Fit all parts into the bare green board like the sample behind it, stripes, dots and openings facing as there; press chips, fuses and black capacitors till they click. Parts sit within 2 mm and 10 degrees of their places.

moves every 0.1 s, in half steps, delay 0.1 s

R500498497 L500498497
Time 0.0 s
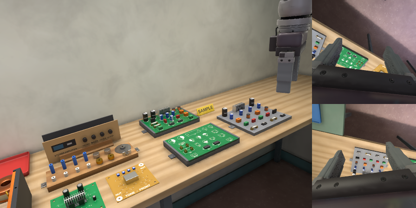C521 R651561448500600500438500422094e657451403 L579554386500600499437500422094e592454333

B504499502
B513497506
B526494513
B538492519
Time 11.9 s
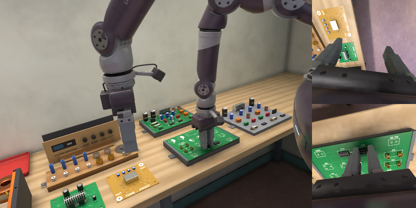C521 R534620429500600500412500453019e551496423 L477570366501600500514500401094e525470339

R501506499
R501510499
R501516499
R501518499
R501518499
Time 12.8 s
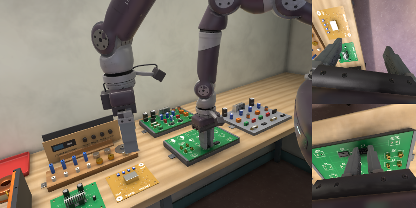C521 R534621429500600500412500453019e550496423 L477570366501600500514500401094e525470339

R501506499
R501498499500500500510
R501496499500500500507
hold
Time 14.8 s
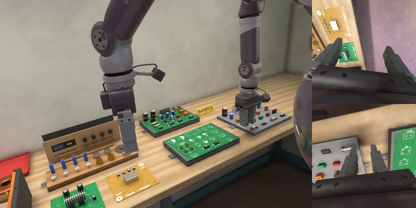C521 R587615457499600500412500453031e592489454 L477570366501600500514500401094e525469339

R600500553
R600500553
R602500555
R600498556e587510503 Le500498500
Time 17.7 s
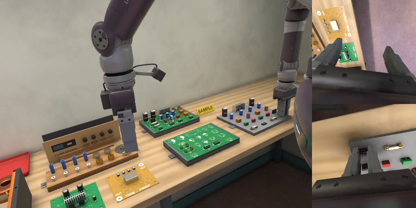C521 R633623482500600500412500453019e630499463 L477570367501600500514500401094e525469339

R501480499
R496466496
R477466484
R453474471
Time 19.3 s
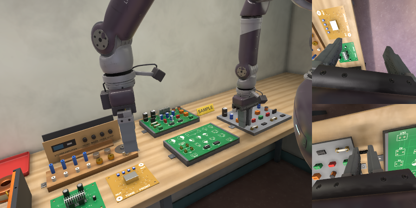C521 R573616449501600501412501453019e582490438 L477570366501600500514500401094e525469340

R400500444e434506451
R403500444e441510449 Le500500500
R410504448
R422508455
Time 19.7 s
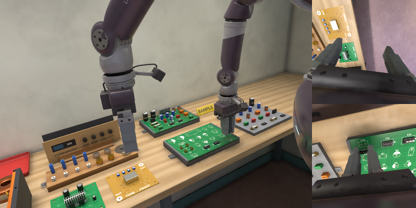C521 R553616438501600501412501453019e569492428 L477570366501600500514500401094e525469339

R445512469
R468514482
R485510492
hold
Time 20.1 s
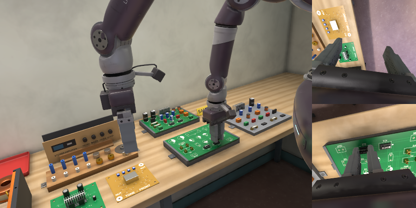C521 R545619434500600500412500453019e564495424 L477570366501600500514500401094e525469339

R501498499
hold
hold
R503502500
R503504503
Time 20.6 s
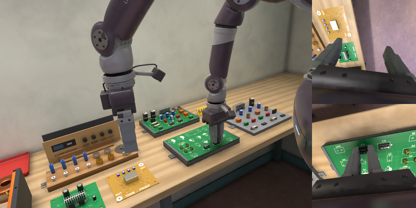C521 R545619434500600500412500453019e564495424 L477570366501600500514500401094e525469339

hold
R500502500
R501502499
R501504499
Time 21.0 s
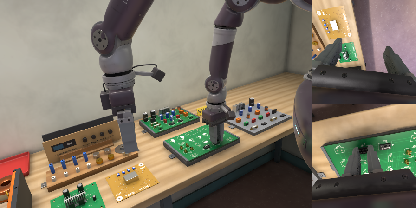C521 R545620434500600500412500453019e564496425 L477570366501600500514500401094e525469339

hold
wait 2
R501504499
R501508499
R501512499
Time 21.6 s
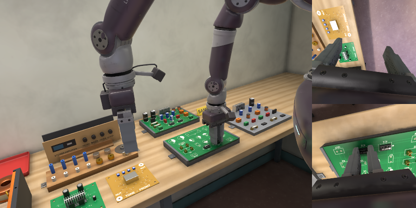C521 R545620434500600500412500453019e564497425 L477570366501600500514500401094e525469339

R501514499
R501514499
hold
hold
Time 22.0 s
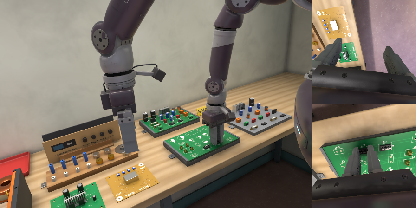C521 R545620434500600500412500453019e563497425 L477570366501600500514500401094e525469340

R501506499
R501498499499500501510
R501498499500500500507
R504494498
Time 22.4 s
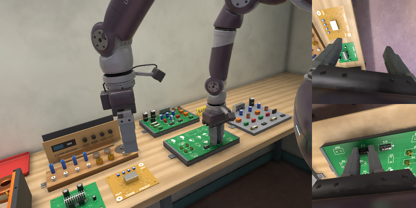C521 R544621434500600500412500453029e564497425 L477570366501600500514500401094e525469339

R508484500
R514474505
R535476518
R560484533500500500508
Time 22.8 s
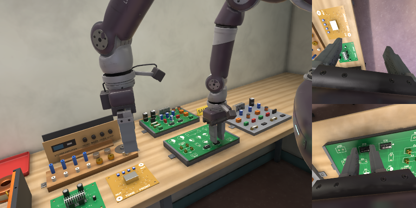C521 R547617435500600500412500453026e567493426 L477570366501600500514500401094e525469339

R580492543
R591494548
R597496551
R597498551
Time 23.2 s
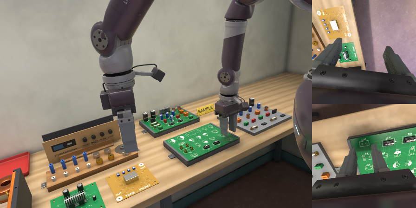C521 R563616444500600500412500453034e577490435 L477570366501600500514500401094e525469339

R596502549e567502548
R593506550e571506543 Le500502500
R586510546e566512541
R573514539e557516533 Le499498501
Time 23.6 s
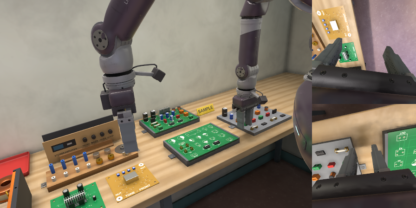C521 R582616455500600500412500453034e591491445 L477570366501600500514500401094e525469339

R548518525500500500500e539522519 Le499498501
R526518513e523522510
R512510505e510514501 Le500500500
hold
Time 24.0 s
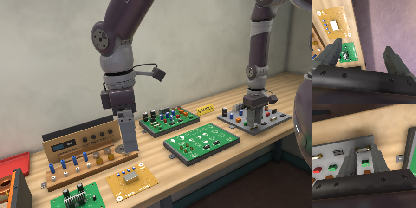C521 R591620459500600500412500453034e596495448 L477570367501600500514500401094e525469339

hold
hold
R500502497
R500506497
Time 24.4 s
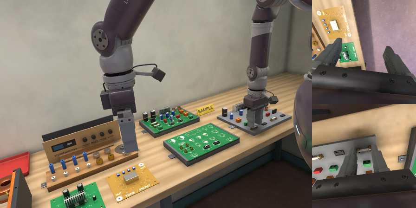C521 R591620460500600500412500453034e596495448 L477570366501600500514500401094e525469339

R500508497e500510494 Le497500503
R501506499e503510494
R501502499e503506497
R501502499e500504500
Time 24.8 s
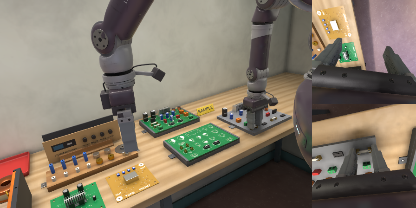C521 R591622459500600500412500453034e597496447 L477570366501600500514500401094e525469340

Re500504500
hold
hold
R501502499500500500466
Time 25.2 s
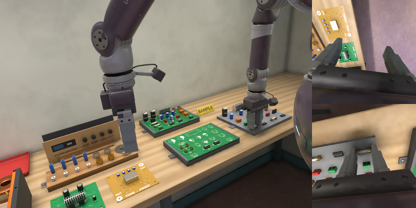C521 R591622459500600500412500453034e597496447 L477570366501600500514500401094e525469339

hold
hold
hold
R501498499
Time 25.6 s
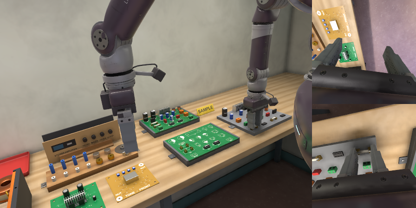C521 R591622459500600500412500453031e597496447 L477570366501600500514500401094e525469339

R501484499
R496466496
R473456489
R444466476
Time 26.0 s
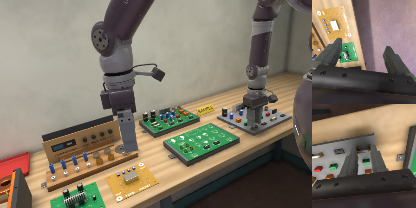C521 R589617459500600501411500453031e596492444 L477570367501600500514500401094e525469339

R415480469
R396490462
R389494458
R389498456
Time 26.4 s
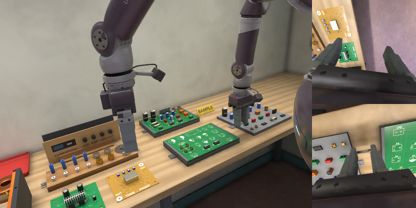C521 R569614452501600501412501453031e582490436 L477570367501600500514500401094e525469339

R388498457
R388500457
R386500459
R386500459
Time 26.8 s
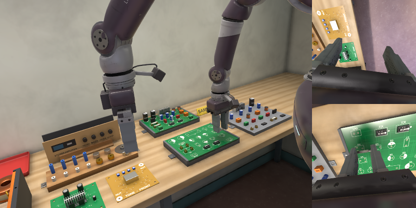C521 R546614444501600501412501453031e569493428 L477570366501600500514500401094e525469339

R388500457
R389500458
R398504461
R409508466
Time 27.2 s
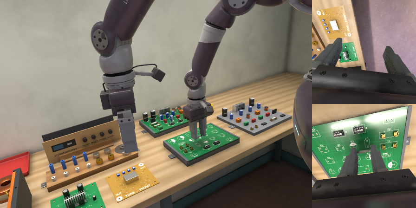C521 R525614436501600500412501453031e561497423 L477570366501600500514500401094e525469339

R435512476
R461514486
R484510494
hold
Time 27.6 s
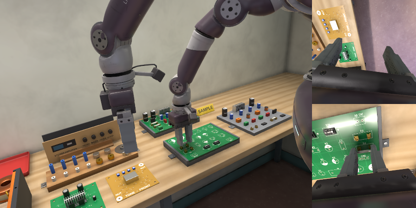C521 R513617432500600500412500453031e553504419 L477570366501600500514500401094e525469339

hold
hold
hold
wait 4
R501502501
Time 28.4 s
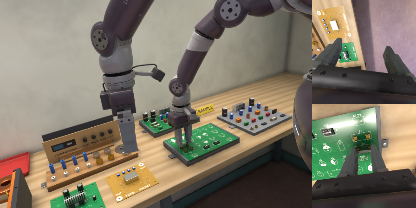C521 R513617432500600500412500453031e553504419 L477570366501600500514500401094e525469339

R501504501
hold
R503502500
R503502500
